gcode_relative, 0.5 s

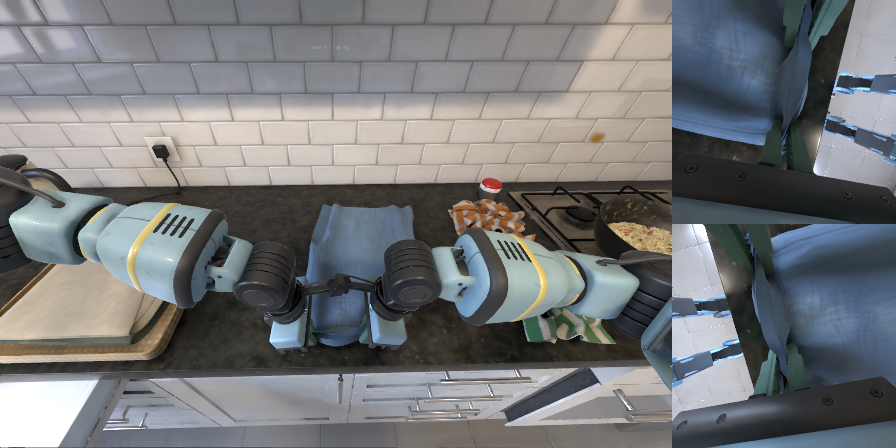R 358 -58 928, 3 22 -97, 100 1 3, 10. L 354 51 928, 3 -22 -98, -100 1 -4, 8. Base. Head 0 42. Camera 140 0 1411, 75 0 -67, 0 -100 0

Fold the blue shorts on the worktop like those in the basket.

T1 G91 G1 X-18.9 Y-1.6 Z13.7 A-0.6 B0.2 C-0.4 S4.1
T2 G91 G1 X-17.2 Y2.6 Z14.3 A0.2 B0.2 C-0.2 S3.8
